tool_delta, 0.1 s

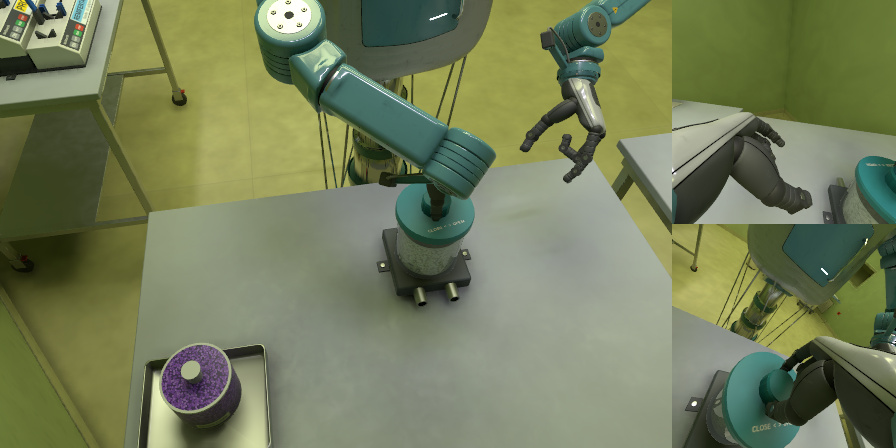R 151 626 520, 0 100 0, 28 0 96, 25, tips 12 19 124, 20 74 126, 6 44 69. L 341 595 579, -57 71 -42, -59 0 81, 50, tips 15 -2 124, 15 -91 125, 7 -44 74. Base. Camera 810, -2 80 60, 100 3 0

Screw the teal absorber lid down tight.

R501500501500500545485t507534489i500464486m500500498 L500500500t500500500i500500500m500500499 B500500500
